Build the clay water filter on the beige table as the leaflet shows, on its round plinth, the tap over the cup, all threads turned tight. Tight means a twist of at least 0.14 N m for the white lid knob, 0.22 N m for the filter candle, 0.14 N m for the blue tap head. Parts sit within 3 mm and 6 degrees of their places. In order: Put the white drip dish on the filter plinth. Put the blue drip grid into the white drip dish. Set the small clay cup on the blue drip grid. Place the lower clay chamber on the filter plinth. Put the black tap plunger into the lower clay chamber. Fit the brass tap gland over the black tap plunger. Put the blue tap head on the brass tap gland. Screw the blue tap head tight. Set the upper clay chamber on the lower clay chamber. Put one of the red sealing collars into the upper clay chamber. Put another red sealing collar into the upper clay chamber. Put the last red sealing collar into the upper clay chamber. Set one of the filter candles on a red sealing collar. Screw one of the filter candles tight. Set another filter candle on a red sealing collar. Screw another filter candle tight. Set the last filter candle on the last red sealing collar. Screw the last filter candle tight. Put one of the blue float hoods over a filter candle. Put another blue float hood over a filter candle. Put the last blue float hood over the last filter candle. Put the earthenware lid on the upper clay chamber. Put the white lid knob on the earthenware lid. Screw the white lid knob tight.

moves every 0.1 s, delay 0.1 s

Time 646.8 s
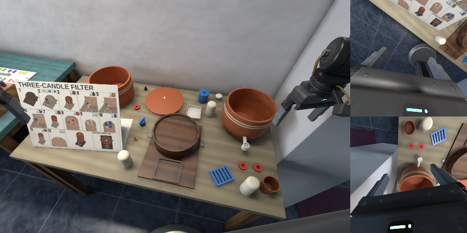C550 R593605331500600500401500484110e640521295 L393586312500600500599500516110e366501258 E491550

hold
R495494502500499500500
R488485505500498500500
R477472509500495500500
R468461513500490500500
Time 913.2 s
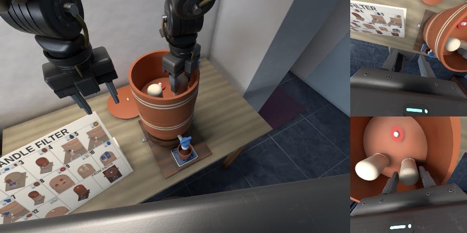C557 R506604345501600501558499582054e557501326 L459583309500600500587500549055e412478282 E493557

R501500500500435500500e502502501
R500499500500435499500
R500500500500436499500e499500501
R500500500500449500484e502504503
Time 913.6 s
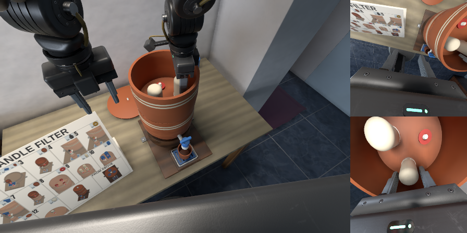C558 R506604346500600501473499596054e557500326 L459583309500600500587500549055e411477282 E493557

R500500500500472500500
hold
hold
hold
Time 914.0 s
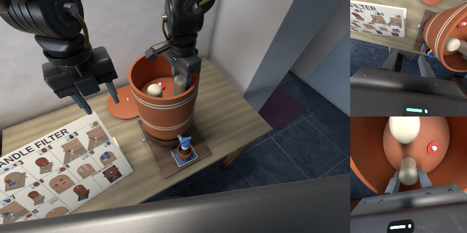C558 R506604345500600501441500581044e557501326 L459583308500600500587500549055e411478282 E493557

hold
R500500500500513500493
R500500500500534500504
R500500500500552501500
R500500500500559501500
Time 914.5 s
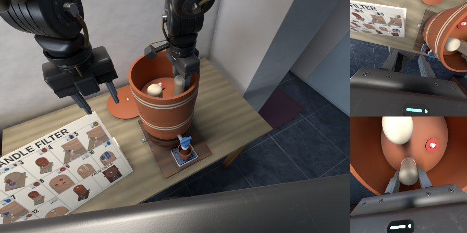C558 R506604346501600501458500591044e558502327 L459583309500600500587500549055e411478282 E493557

R500500500500560501500
R499500500500560501500
R499500500500561501500e505509505
R499500500501561501500
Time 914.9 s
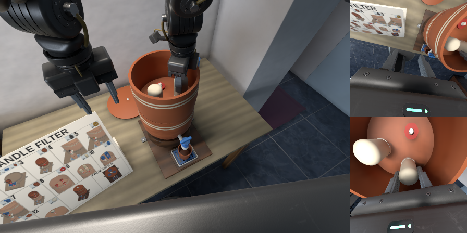C558 R506604346501600500537499593044e560507330 L459583309500600500587500549055e411478282 E493557

R500500500501560501500
R500500500501560501500
R500500500501560501500
R500500500501560501500e504509504
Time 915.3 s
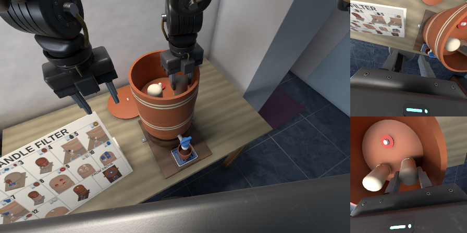C558 R506604345501600500594499535044e562511332 L459583309501600500587500549055e412478282 E493557

R500500500501560501500
R500500500501561501500e502505502
R500500500501561501500e501500500
R500500500501560501500
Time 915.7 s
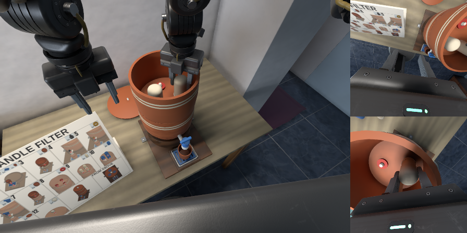C558 R506604345501600500589500454044e563514333 L459583309500600500587500549055e412477282 E493557

R500500500501560501500e501501500
R500500500501560501500e500498499
R500500500501560501500
R500500500501560501500e501499500
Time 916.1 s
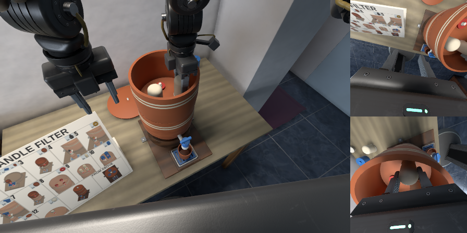C558 R506604345501600500528500404044e563514333 L459583308500600500587500549055e412477282 E493557

R500500500501557500500e500497499
R500500500501551500500
R500500500501540500500
R500500500501528500500
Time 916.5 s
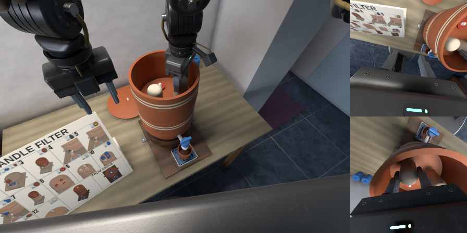C558 R506604346500600500452500412044e563515333 L459583309500600500587500549055e411478282 E493557

R500500500501517500500
R500500500501508500500
R500500500501503500500
hold
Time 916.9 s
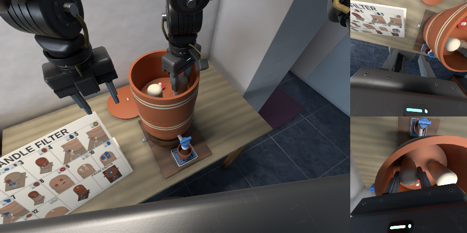C558 R506604346500600500431500428044e563516334 L459583309500600500587500549055e412478282 E493557

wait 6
R500501500501501500510
hold
hold
hold
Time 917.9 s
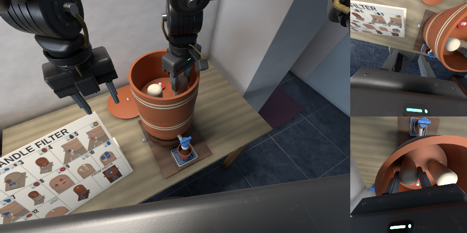C557 R506604346500600500430500429051e564516334 L459583309500600500587500549055e411478282 E493557

hold
hold
R500489499e500489495
R500477499500499500500e499476490
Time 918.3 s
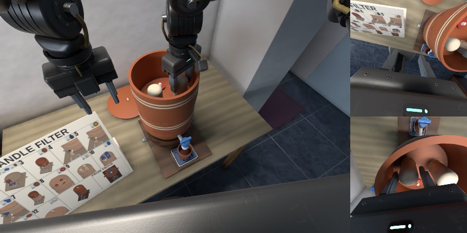C558 R506604346500600500430500429054e564516334 L459583309500600500587500549055e411478282 E493557

R500466496500496500500e499467485
R499463492500491500484e501467484
R499468486499480500500
R499476481499470499500
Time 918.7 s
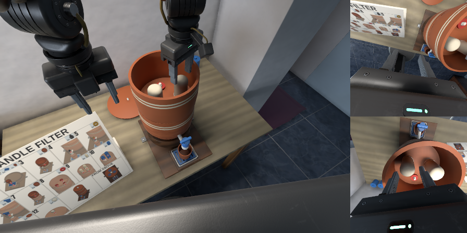C557 R506592344500600501436501423053e564506329 L459583309501600500587500549055e412478282 E493557

R500483477499463499500
R499487475499462500500
R498489474498462500500e501484489
R498490473498462500500
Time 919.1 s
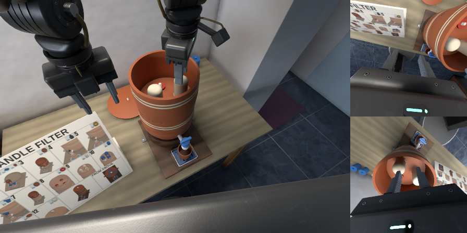C558 R506585334501600500480500402038e565498325 L459583309500600500587500549055e412478282 E493557

R499493473499462500500
R499499474499463500500
R499509481499470500500
R499518490499478500500
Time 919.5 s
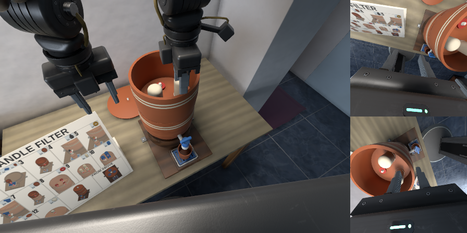C557 R505583324501600499531498405038e564493322 L459583309500600500587500549055e411477282 E493557

R500526496499489500500
R500530499499496500500
R500533500e493519512
R500535500e492520512
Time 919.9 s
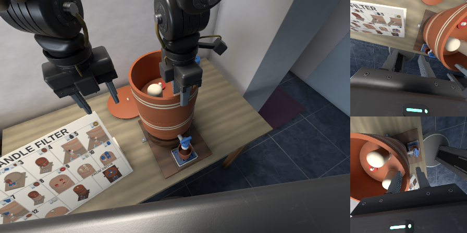C558 R505594322502600498545497411038e562498325 L459583309500600500587500549055e411477282 E493557

R500533500
R500529500
R500523500
R500518500500500500462
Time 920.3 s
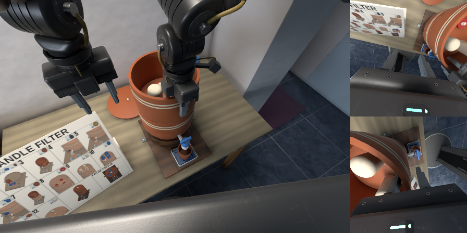C558 R505606323502600497545497411038e559507329 L459583309500600500587500549055e412477282 E493557

R500511500
R500504500
hold
hold
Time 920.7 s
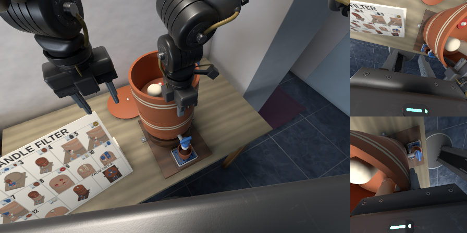C558 R505610323502600497545497411008e558510331 L459583309500600500587500549055e412477282 E493557

hold
hold
hold
hold
hold
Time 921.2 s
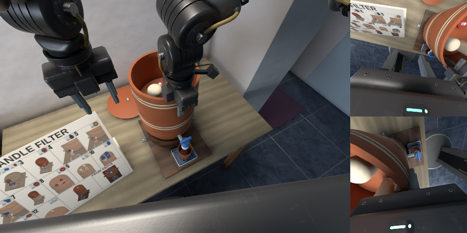C558 R505610322502600497546497411007e558510331 L459583309500600500587500549055e412477282 E493557

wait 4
R501497500502501501500
R500496500503501502500
R501494501504500502500
R501493501505500502500
R502492502505500502500
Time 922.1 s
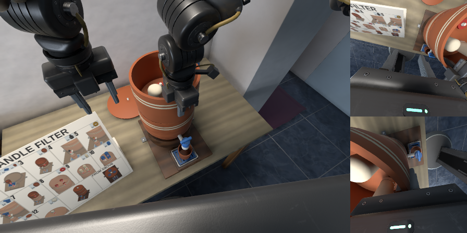C558 R505610322501600497548497412007e558510331 L459583308501600500587500549055e412477282 E493557

R502491502505499502500
R502491502
hold
hold
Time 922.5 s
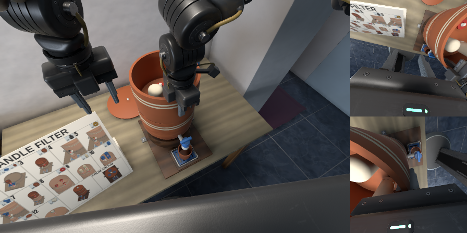C558 R506610322501600497549496413007e559510331 L459583308501600500587500549055e412477282 E493557

R501492502506500502500
R501492502507499502500
R501491502507498503500
R500491502507498503500
hold
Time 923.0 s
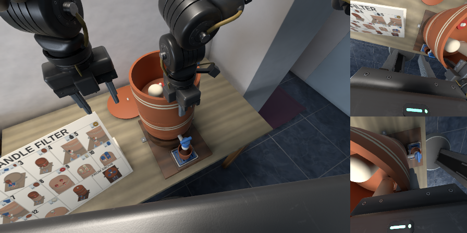C558 R506610322502600497551496414007e559510330 L459583308501600500587500549055e412477281 E493557

hold
hold
R498491502
R497492502
R497492502
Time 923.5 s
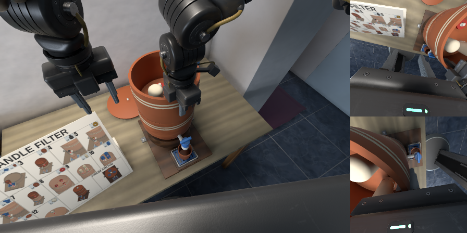C558 R506609322502600497552496415007e559510330 L459583308500600500587500549055e412477282 E493557

hold
R499494501506499503500
R500496500504499502500
R500498500503500501500
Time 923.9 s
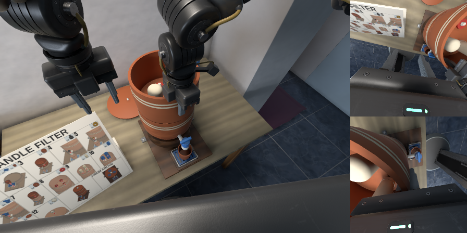C558 R506610322502600497552496415007e559510330 L459583308500600500587500549055e412477282 E493557

R500499499501500501500
hold
hold
hold
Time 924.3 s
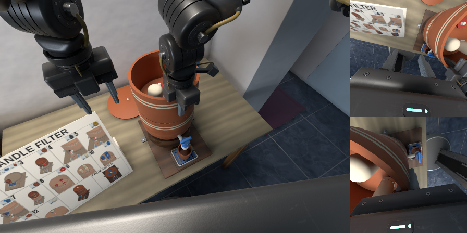C558 R506610323502600497552497415007e559511331 L459583309500600500587500549055e412477282 E493557

hold
R500498499501500500525
hold
hold
hold
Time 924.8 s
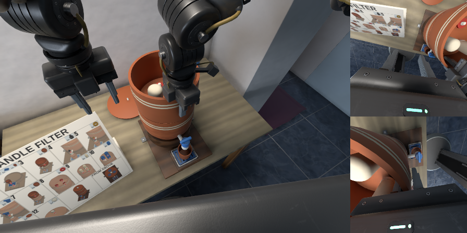C558 R506610323502600498552497415025e558510331 L459583309500600500587500549055e411478282 E493557

hold
hold
hold
hold
R500491500
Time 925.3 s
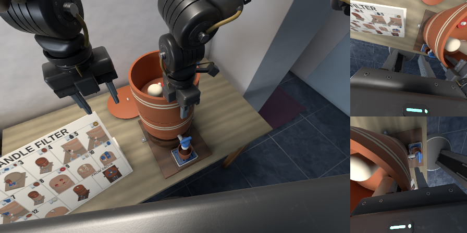C558 R506610323502600498552498415032e558510331 L459583309500600500587500549055e411478282 E493557

R500482500
R500475500e506480490
R501473499e506479489
R500470499e508479489
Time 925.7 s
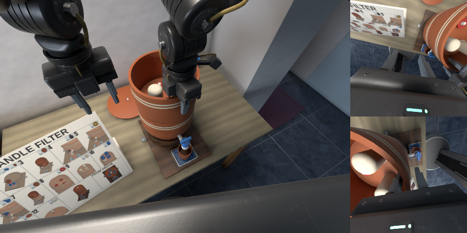C558 R506602323501600498552498415032e560506329 L459583309500600500587500549055e411477282 E493557

R500467500e508478487
R500462501501500501500e509475484
R500459501e510474482
R500464500501500501500
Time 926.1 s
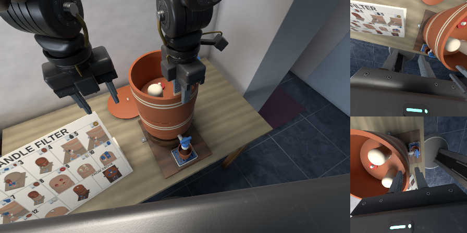C558 R506589323501600499552499415032e563497324 L459583309501600500587500549055e412478282 E493557

R500474500
R499486500
hold
hold
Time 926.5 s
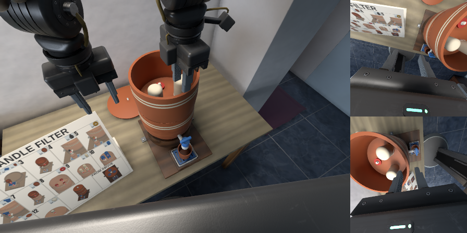C557 R506580323500600500552500415032e566490319 L459583309500600500587500549055e411477282 E493557

hold
hold
hold
hold
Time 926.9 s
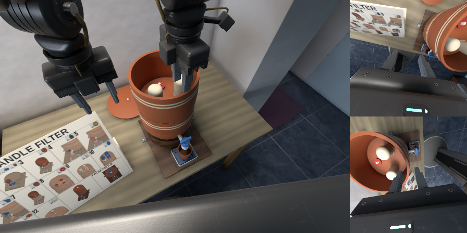C557 R506580323500600499552499415032e566490319 L459583309500600500587500549055e411477282 E493557

hold
R500501500
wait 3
B500500497
B500500488
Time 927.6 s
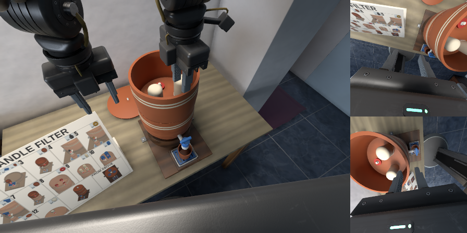C557 R506580323500600499552499415032e566490319 L459583309500600500587500549055e411477282 E493557

B500500475
R502499500 B500500462
B500500450
R503500500 L503500500 B500500441
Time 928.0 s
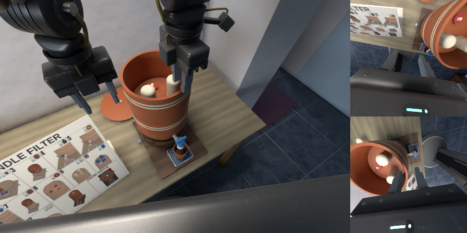C557 R506580323500600499552499415032e566490319 L459583309501600500587500549055e412477282 E493557

B500500434
L501499500500501500500 B500500429
L500499500 B500500425
B500500425
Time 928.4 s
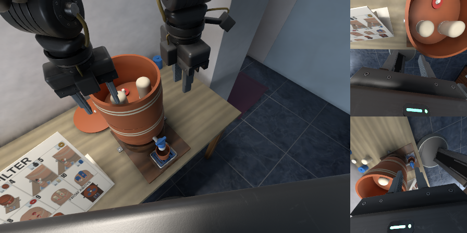C558 R506580323500600499552499415032e566490319 L459583309501600500587500549055e412477282 E493557

B500500427
B500500431
R500499499501500500500 B500500438
B500500445
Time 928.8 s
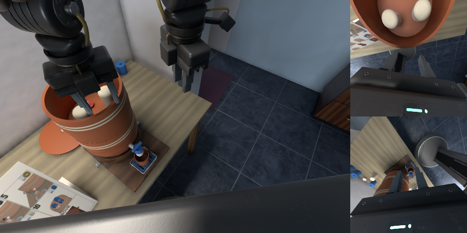C558 R506580323500600499552499415032e566490319 L459583309500600500588500548055e411477282 E493557

B500500455
R499500500 B500500467
L499500500 B500500481
R498500500 L498500499 B501500493
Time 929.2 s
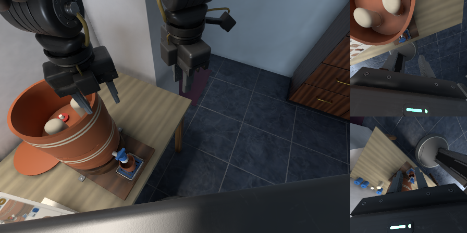C558 R506580323500600500552500415032e566490319 L459583309500600500588500548055e411477282 E493557

R497500500 L497500499500499500500 B509500499
B522500501
B536500501
B548500501
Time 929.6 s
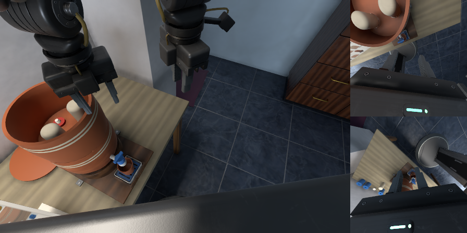C557 R506579324500600501552501415032e566490321 L459582309500600500587500549055e411478284 E493557

B556500501
B558500501
B557500500
B552500500
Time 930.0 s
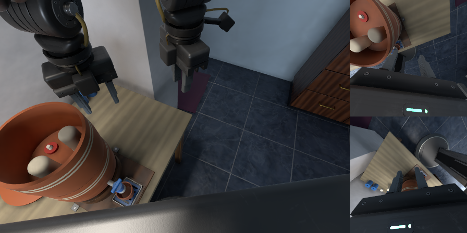C558 R506580323500600500552500415032e566490318 L459583308500600499587500549055e411477281 E493557

B542500500
B530500500
B516500500
B504500503
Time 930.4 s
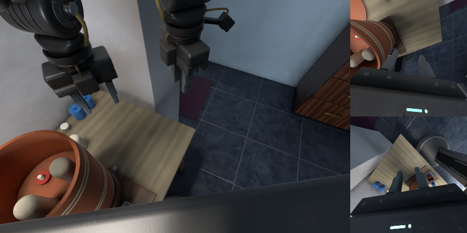C558 R506580323500600500552500415032e566490318 L459583308500600499587500549055e412477281 E493557

B499500510
B499500519
B500500529
B500500539
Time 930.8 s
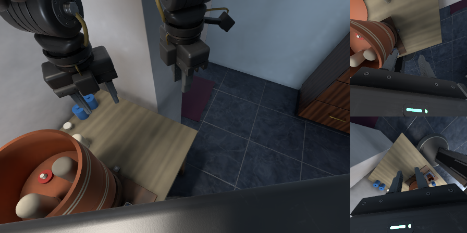C557 R506580323500600501552501415032e565490320 L459582309500600500587500549055e411478283 E493557

R498501502 B500500548
L499500498 B500500555
R499499497500499500500 L499499497 B500500562
R499499498 B500500568
